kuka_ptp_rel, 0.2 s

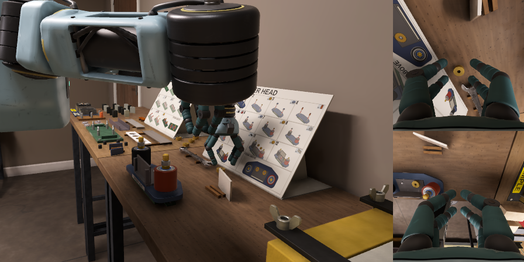R joints 80 61 -66 130 -84 104 -24, 364 -199 205, 0 0 -100, 5 -100 0, 6, tips 19 -11 131, 19 11 131, -19 11 131, -19 -11 131. L joints 84 2 -99 53 -89 79 -152, 557 7 53, 0 0 -100, -92 38 0, 39, tips 19 28 131, 19 -27 131, -19 -28 131, -19 27 131. Torso joints 735. Base. Camera 62 -745 334, 46 86 -21, 88 -47 3

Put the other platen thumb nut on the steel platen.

R: GRIP(6.8)
L: PTP_REL {A1 -1.41, A2 -0.09, A3 -0.45, A4 -0.62, A5 -0.54, A6 -1.62, A7 0.14}
